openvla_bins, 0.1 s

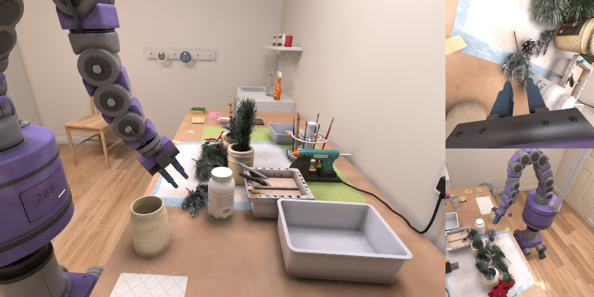R -127 89 691, 46 72 53, 71 -65 26, 28. Base. Camera 473, 2 -91 -41

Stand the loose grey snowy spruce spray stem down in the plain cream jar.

130 130 132 128 128 128 75 128 128 128
